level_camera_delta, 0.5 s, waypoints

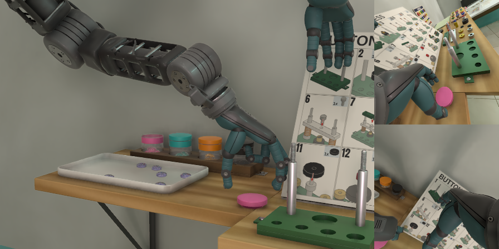R 230 60 953, 0 100 0, 50 0 86, 96, tips 15 -12 123, 21 106 124, 4 106 125, -13 107 122. L 116 269 953, -1 100 0, -100 -1 -1, 70, tips 15 -4 124, 24 -89 125, 6 -89 125, -10 -40 66. Camera 312, 0 17 98, 100 0 0

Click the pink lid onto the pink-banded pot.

R500500500500500500500 L500523498500500500494t500495500i500505500m500505500r500500500
